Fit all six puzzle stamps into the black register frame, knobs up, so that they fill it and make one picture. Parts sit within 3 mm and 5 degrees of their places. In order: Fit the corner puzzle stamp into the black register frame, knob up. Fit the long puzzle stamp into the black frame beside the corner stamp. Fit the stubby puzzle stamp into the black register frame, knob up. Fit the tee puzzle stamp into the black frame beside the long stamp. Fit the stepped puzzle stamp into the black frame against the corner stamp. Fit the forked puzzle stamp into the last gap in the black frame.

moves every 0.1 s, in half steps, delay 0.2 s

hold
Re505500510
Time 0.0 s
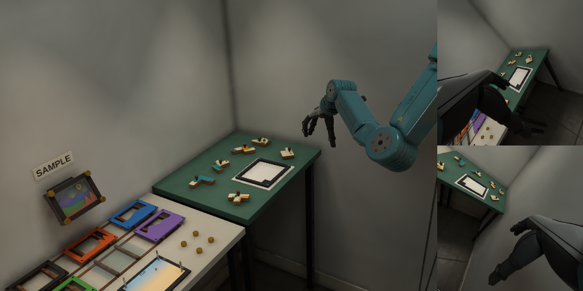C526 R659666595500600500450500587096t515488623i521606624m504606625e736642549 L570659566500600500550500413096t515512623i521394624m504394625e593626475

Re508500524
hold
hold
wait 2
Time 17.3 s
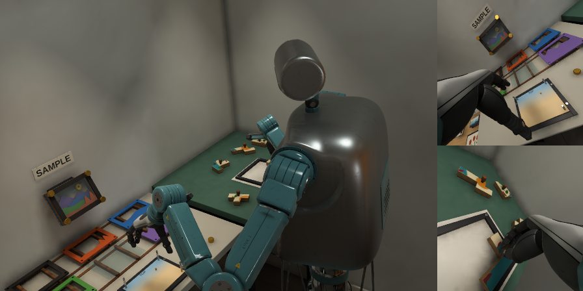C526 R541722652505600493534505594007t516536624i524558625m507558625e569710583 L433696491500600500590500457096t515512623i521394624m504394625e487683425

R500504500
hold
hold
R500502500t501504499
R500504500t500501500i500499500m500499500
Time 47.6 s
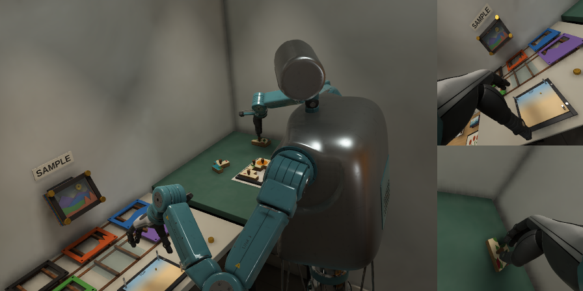C526 R528716711499600500509500600021t515529624i524565626m506565625e588651650 L433696491500600500590500457096t515512623i521394624m504394625e487683425

R500528500500502500500t500503500i500497500m500498500
R500520500i500498500m500499500
R500510500t500504500
R500504500t500501500i500499500
Rt500502500i500498500m500499500
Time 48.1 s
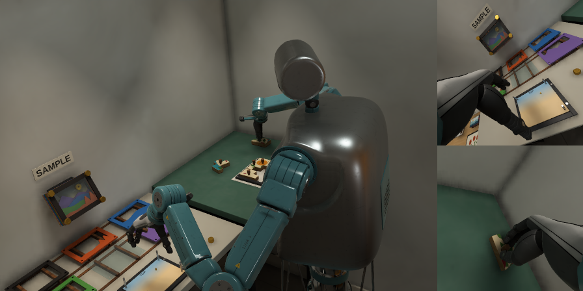C526 R528722711500600500510500600017t515531624i524563626m506564625e587653650 L433696491500600500590500457096t515512623i521394624m504394625e487683425

Rt500499500i500499500m500498500
Rt500505500i500494500m500496500
Rm500496500
Ri500494500m500496500
Rt500505500i500493500m500496500
Rt500499500i500499499m500495500
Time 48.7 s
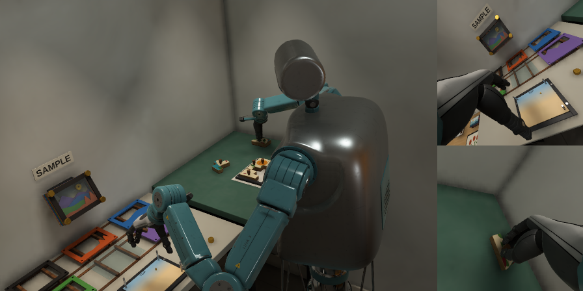C526 R528722711499600500510500600008t515535625i524557626m506560625e587653650 L433696491500600500590500457096t515512623i521394624m504394625e487683425

Rt500503499i499497499m500499500
R500498500t501504498m500500499
R500492500
R500484500i499499499
R500478500
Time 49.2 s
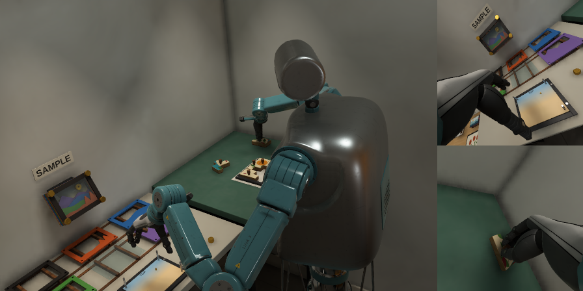C526 R528722711500600500510500600006t515536624i524556626m506559625e587653650 L433696491500600500590500457096t515512623i521394624m504394625e487683425

R500480500
hold
hold
hold
R498480485501500496500
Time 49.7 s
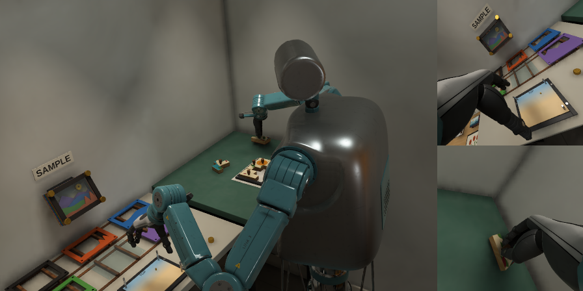C526 R528718711499600500510500600007t515536624i524556626m506559625e588652650 L433696491500600500590500457096t515512623i521394624m504394625e487683425

R494460462503500494500
R491450430504500493500
R489456399505500491500
R488470379505500491500
R489486369504500493500
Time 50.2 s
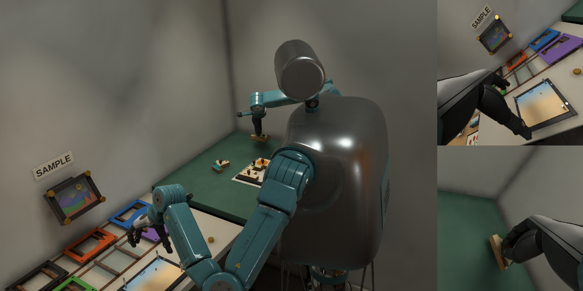C526 R526709697504600503509496599007t515536624i524556626m506560625e592648650 L433696491500600500590500457096t515512623i521394624m504394625e487683425

R490496365e494504500
R490500365e483508501
R492502366
R493502370t500502500m500498499
R493502388
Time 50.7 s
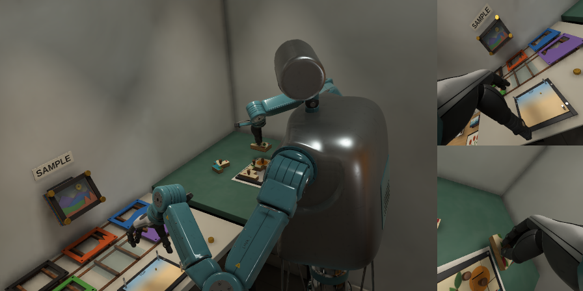C526 R524707662507600506509493599007t515536624i524556626m506560625e589650650 L433696491500600500590500457096t515512623i521394624m504394625e487682425

R493502410e455518500
R495506434e458496502
R498510458e469490502
R499518477499498499500e482498500
R500532492e491508498
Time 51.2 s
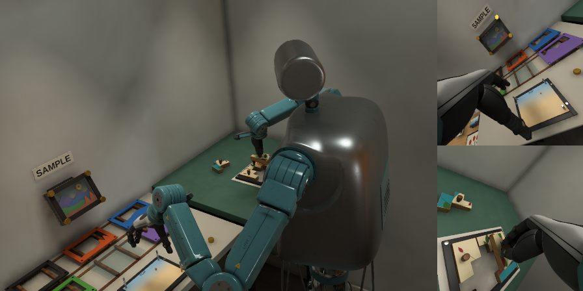C526 R523708641507600506509494599007t515536625i524556625m506559625e579653650 L433696491500600500590500457096t515512623i521394624m504394625e487682425

R499536499499500499500
R500530500
R500520500
hold
R500502500
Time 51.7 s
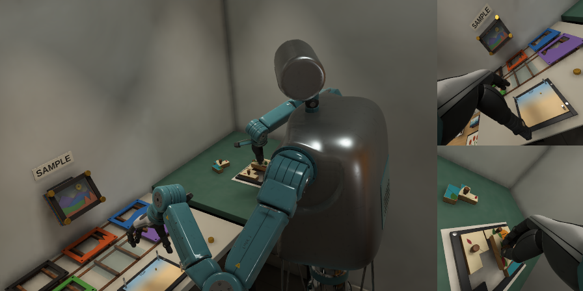C526 R523716640508600505509494599007t515536625i524556625m506559625e578656649 L433696491500600500590500457096t515512623i521394624m504394625e487683425

hold
hold
R499500501497500497500
R497502503491500492500
R497506503491500492500
R500510500
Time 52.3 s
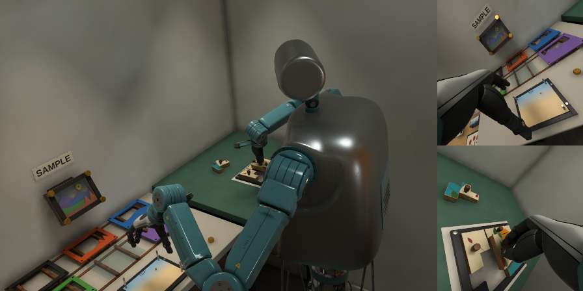C526 R523716640511599502509497600007t515536625i524556625m506559625e578655649 L433696491500600500590500457096t515512623i521394624m504394625e487683425

R500512500499500499500
R500512500
R500510500
R500510500
R500512500
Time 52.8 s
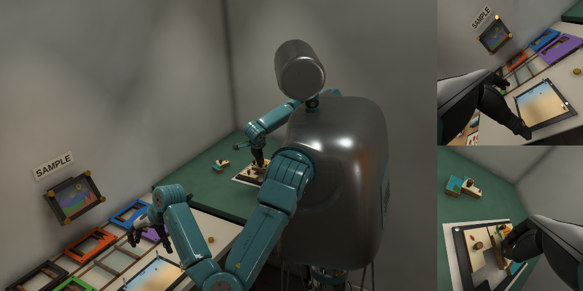C526 R523719640513599500509499600007t515536625i524556625m506559625e577656649 L433696491500600500590500457096t515512623i521394624m504394625e487683425

R500510500
R500508503
R500506503
R501506501
hold
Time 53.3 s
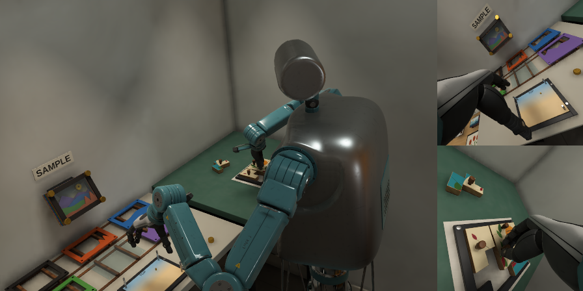C526 R523722640513599500509499600007t515536625i524556625m506559625e577657648 L433696491500600500590500457096t515512623i521394624m504394625e487683425

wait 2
Rt500502500i500499500m500499500
R500502500t500501500i500499500m500499500
Rt500499500i500501500m500501500
Rt500498500i500502500m500502500
Rt500497500i500503500m500503500
R500496500t500497500i500503500m500503500
R500476500t500494500i500507500m500505500
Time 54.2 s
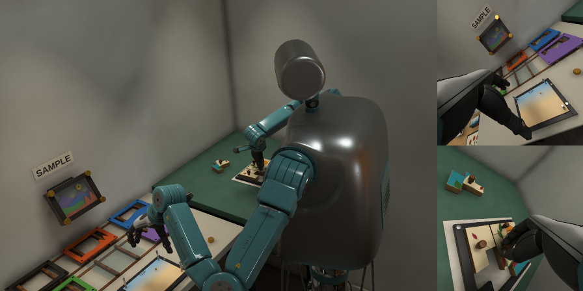C526 R523722640513599500509499600011t515534625i524558626m506561625e577658648 L433696491500600500590500457096t515512623i521394624m504394625e487683425

R497456500m500503500
R489452506500494500500i500505500
R475462513499488501500
R453480525499478504500t501500500
R433492539500468506500e489486503
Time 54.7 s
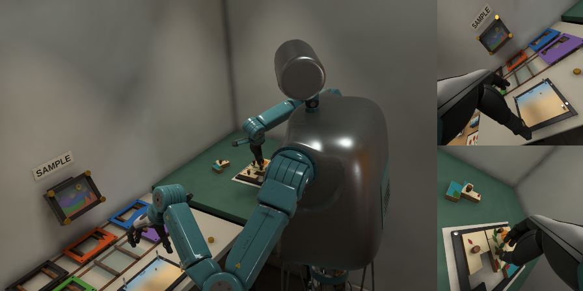C526 R521713641512599500504499600022t515528625i524565626m506565625e577654649 L433696491500600500590500457096t515512623i521394624m504394625e487683425

R417498547499460507500e485488502
R410500549498458509500e486492501
R408500551499456510500e484494499
R408500551499456510500
R413506548498458509500
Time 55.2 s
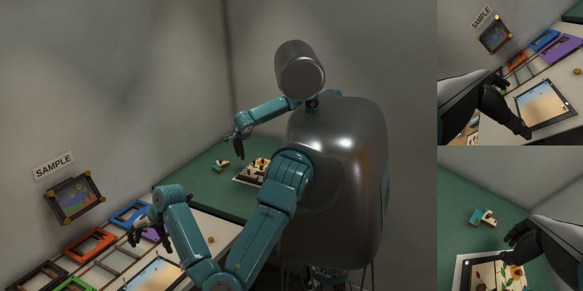C526 R499712653506600502470500596022t515528625i524565626m506565625e573652650 L433696491500600500590500457096t515512623i521394624m504394625e487683425

R421514542496462507500
R442518531497472506500
R464516522499482504500
R483510509
R494504503
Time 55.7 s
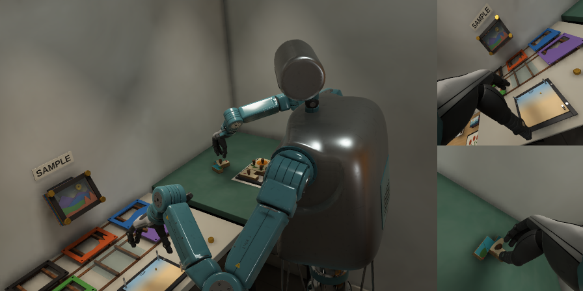C526 R481715663501600500444501583022t515528625i524565626m506565625e567653648 L433696491500600500590500457096t515512623i521394624m504394625e487683425

hold
hold
R500510500
R501522501
R500528500
R500528500t500503500i500497500m500498500
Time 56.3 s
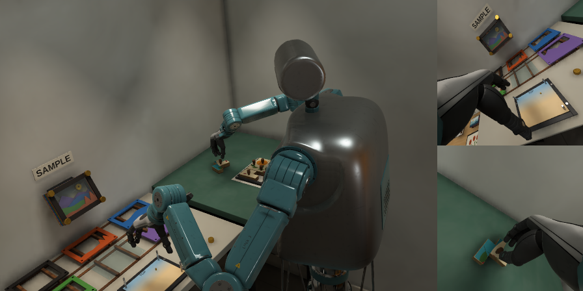C526 R481717663500600500443500582022t515528625i524565626m506565625e567654648 L433696491500600500590500457096t515512623i521394624m504394625e487683425

R500520500t500505499i500498500m500499500
R500512500
R500504500t500502500i500499500
Rt500499500m500498500
hold
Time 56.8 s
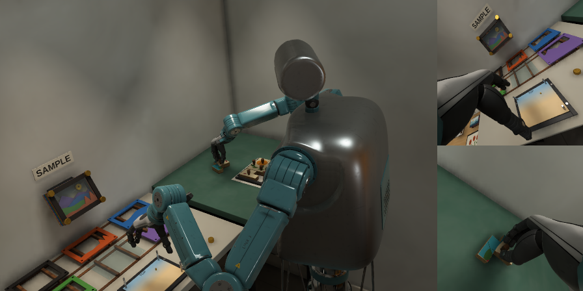C526 R481722663500600500443500582016t515532624i524563626m506564625e566656647 L433696491500600500590500457096t515512623i521394624m504394625e487683425

Rt500505500i500494500m500495500
Rt500505500m500495500
Ri500494500m500495500
Rt499500500m500495500
Rt500499500i500499499m500495500
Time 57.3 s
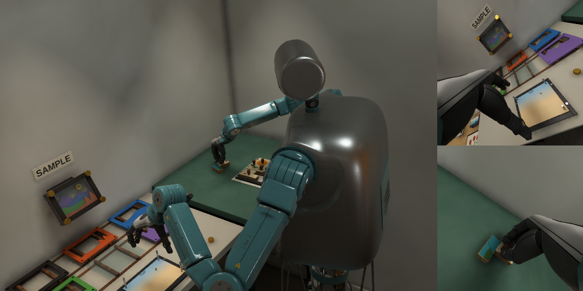C526 R481722663500600500443500582009t515535625i524559626m506559625e566656647 L433696491500600500590500457096t515512623i521394624m504394625e487683425

Rt500503499i500497499m500500499
Rt501505499m500501499
hold
R500496500m500499500
R500490500i499497499
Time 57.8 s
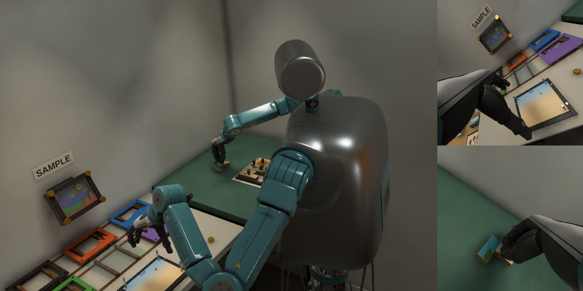C526 R481722663500600500443500582007t515535625i525557626m506557625e566656647 L433696491500600500590500457096t515512623i521394624m504394625e487683425

R500484500
R500478500
R500480500
Re500490503
hold
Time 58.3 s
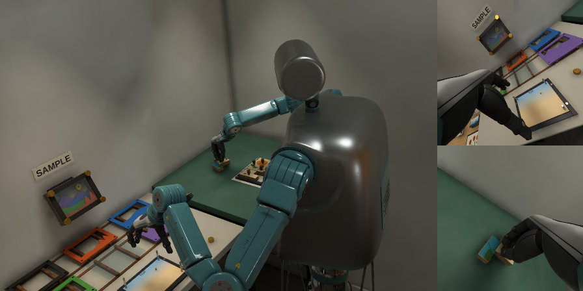C526 R481719663500600500443500582007t515535625i524557626m506557625e567655648 L433696491500600500590500457096t515512623i521394624m504394625e487683425

hold
hold
R510480492499488501500
R522460485500476503500
R541450475500454503500
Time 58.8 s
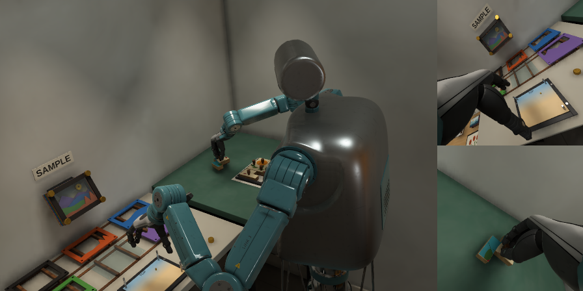C526 R481718663500600500443500582007t515535625i524557626m506557625e568653649 L433696491500600500590500457096t515512623i521394624m504394625e487683425

R556456462499434504500
R568470454497420503500
R572486450497412503500
R570496450497414500500
R566500454499418499500
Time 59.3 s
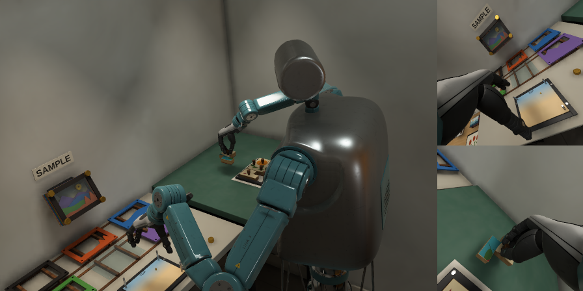C526 R494708654498600499409498541007t515535625i524557626m506557625e592645651 L433696491500600500590500457096t515512623i521394624m504394625e487683425

R563500454499418499500
R563500454499418501500
R565498451499416501500
R570500450497412500500
R563504454497418500500
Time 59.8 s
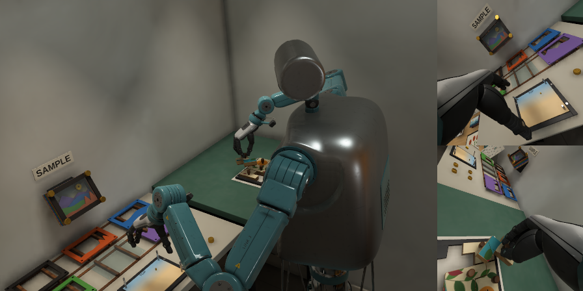C526 R512707641499600498406498467007t515535625i524557626m506557625e603640648 L433696491500600500590500457096t515512623i521394624m504394625e487683425

R550510462499432499500
R535520473499452499500
R519532485499474499500
R508536494499490499500
R501532499
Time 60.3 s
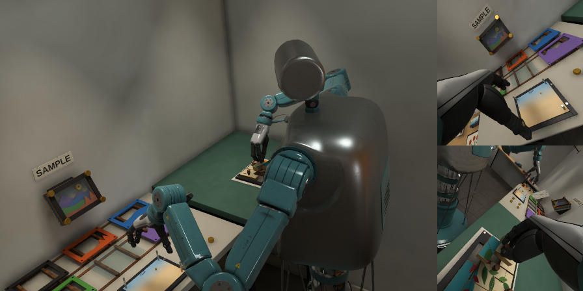C526 R525710632500600497440498420007t515535625i524557626m506557625e603641648 L433696491500600500590500457096t515512623i521394624m504394625e487683425

R500520500
hold
R500502500
hold
hold
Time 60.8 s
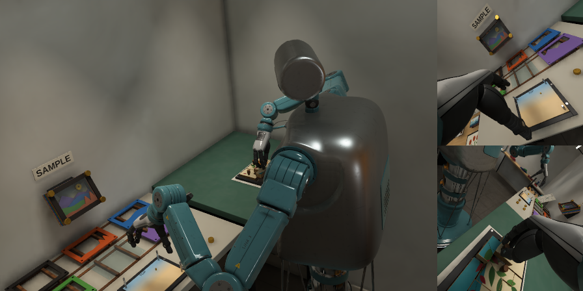C526 R526716631501600496442498419007t515535625i524557626m506557625e602642649 L433696491500600500590500457096t515512623i521394624m504394625e487683425

R500500500
R500502500
R500506500499500499500
R500510500
R500512500
R500512500
R500512500
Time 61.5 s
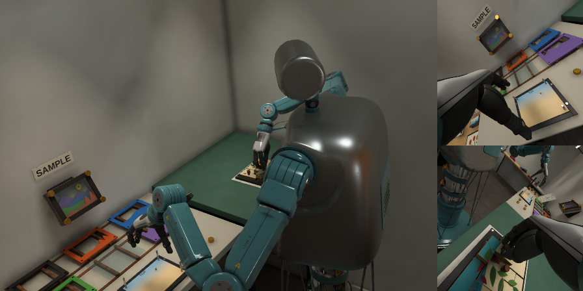C526 R525718631501600496442497419007t515535625i524557626m506557625e601643649 L433696491500600500590500457096t515512623i521394624m504394625e487683425

R501514501
R503514503
R503512503
R501512501
R503510500
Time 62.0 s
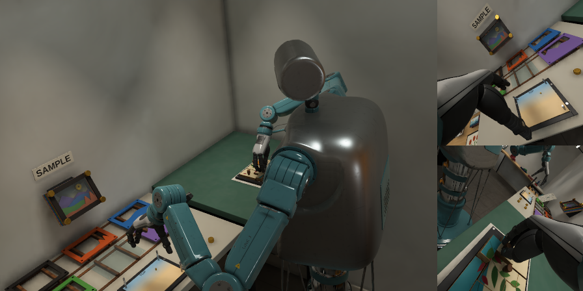C526 R525720631501600496442497419006t516537624i524557626m506558626e600644649 L433696491500600500590500457096t515512623i521394624m504394625e487683425

R504508501
R501504501
hold
hold
hold
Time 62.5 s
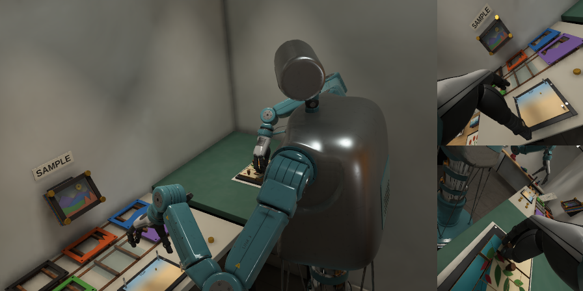C526 R526722631501600496442497419006t516536625i524557626m506558626e600645649 L433696491500600500590500457096t515512623i521394624m504394625e487683425

R500492500
R500486500
R500478500
R499476501
R499476501
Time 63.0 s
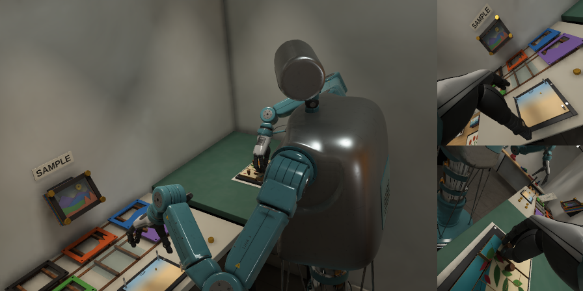C526 R526720631501600496442497419006t516535625i524556626m506558626e601644649 L433696491500600500590500457096t515512623i521394624m504394625e487683425

R500482500
R500488500
R500496500
hold
hold
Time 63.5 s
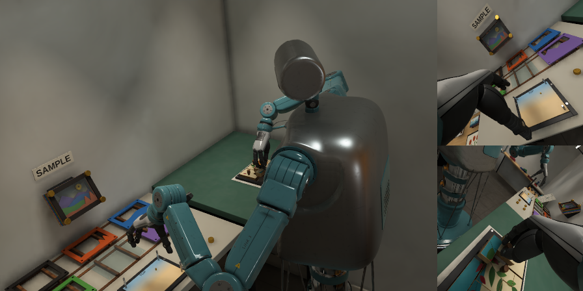C526 R525716631501600496442497419006t516535625i524556626m506558626e602643649 L433696491500600500590500457096t515512623i521394624m504394625e487683425

R500502500500500503500
R501506499499500504500
R501510499497500506500
R503512500498502509500
R501512501499502507500
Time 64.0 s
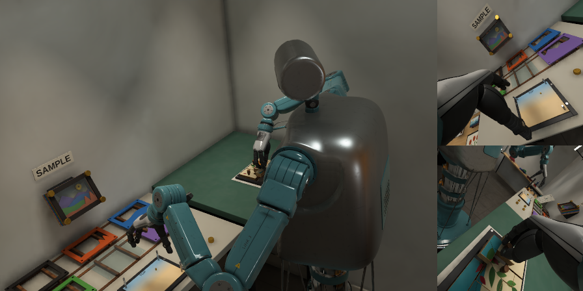C526 R526717631499600495442495419006t516535625i524556626m506558626e602643648 L433696491500600500590500457096t515512623i521394624m504394625e487683425

R503512500
R500512500
R500512500t499503499i499499500
R500512500
R501512499
